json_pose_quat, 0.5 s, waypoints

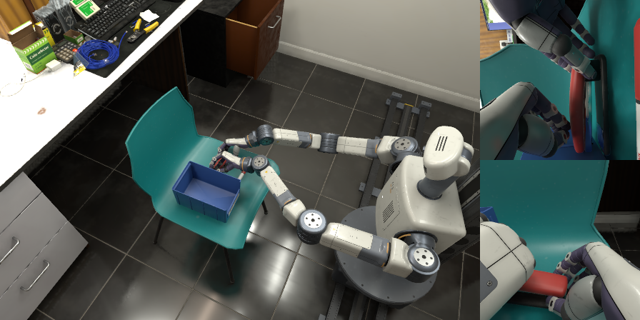R 796 -167 489, 35 60 -72, 92 -37 14, 24, tips 16 27 124, 22 68 126, 4 66 125, -13 59 121, -27 62 109. L 815 -81 524, 72 43 -54, -61 76 -22, 0, tips 13 -38 123, 21 -48 125, 4 -50 125, -12 -51 122, -28 -53 109. Base. Camera 561 686 1692, 11 -58 -81, -98 -21 2
{"right": {"position": [0.796, -0.167, 0.489], "rotation": [0.151, -0.753, -0.541, -0.343], "gripper": 0.024, "thumb": [0.016, 0.027, 0.124], "index": [0.022, 0.068, 0.126], "middle": [0.004, 0.066, 0.125], "ring": [-0.013, 0.059, 0.121], "little": [-0.027, 0.062, 0.109]}, "left": {"position": [0.815, -0.081, 0.524], "rotation": [0.473, -0.342, 0.810, 0.063], "gripper": 0.000, "thumb": [0.013, -0.038, 0.123], "index": [0.021, -0.048, 0.125], "middle": [0.004, -0.050, 0.125], "ring": [-0.012, -0.051, 0.122], "little": [-0.028, -0.053, 0.109]}, "base": [0.000, 0.000, 0.000]}

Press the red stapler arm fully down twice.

{"right": {"position": [0.797, -0.167, 0.488], "rotation": [0.152, -0.752, -0.540, -0.345], "gripper": 0.009, "thumb": [0.017, 0.054, 0.115], "index": [0.020, 0.049, 0.120], "middle": [0.004, 0.057, 0.122], "ring": [-0.013, 0.057, 0.120], "little": [-0.028, 0.062, 0.109]}, "left": {"position": [0.815, -0.083, 0.544], "rotation": [0.467, -0.341, 0.813, 0.065], "gripper": 0.001, "thumb": [0.014, -0.042, 0.122], "index": [0.022, -0.051, 0.125], "middle": [0.004, -0.049, 0.124]}}
